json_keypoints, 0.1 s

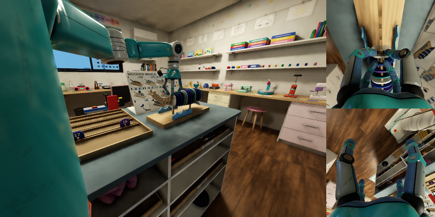R 371 -196 1179, 0 0 -100, 0 100 0, 126, tips 0 -73 123, 72 0 123, 0 72 123, -72 0 123. L 548 512 990, 2 2 -100, -72 70 0, 26, tips 0 21 122, 20 0 122, 0 -18 121, -17 0 121. Base. Head 52 17. Camera 134 73 1088, 59 75 -30, 78 -62 0
{"right": {"points": [371.5, -196.2, 1299.0, 371.2, -269.1, 1178.9, 371.1, -123.0, 1179.1], "thumb": [0.0, -72.6, 123.2], "index": [72.4, 0.0, 123.3], "middle": [0.0, 72.4, 123.3], "ring": [-72.4, 0.0, 123.3]}, "left": {"points": [546.1, 509.8, 1110.0, 531.5, 528.2, 990.1, 564.5, 496.1, 990.0], "thumb": [0.0, 21.1, 122.1], "index": [20.3, 0.0, 122.1], "middle": [0.0, -18.3, 121.3], "ring": [-17.4, 0.0, 120.7]}, "base": [0.0, 0.0, 0.000], "head": [0.901, 0.302]}

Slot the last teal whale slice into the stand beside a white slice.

{"right": {"points": [371.9, -196.1, 1298.8, 371.7, -269.1, 1178.7, 371.6, -123.0, 1178.9]}, "left": {"points": [546.7, 509.9, 1110.6, 529.6, 530.7, 990.6, 567.9, 493.6, 990.6], "thumb": [0.0, 23.1, 123.1], "index": [21.9, 0.0, 122.6], "middle": [0.0, -23.5, 123.0], "ring": [-24.4, 0.0, 123.8]}}
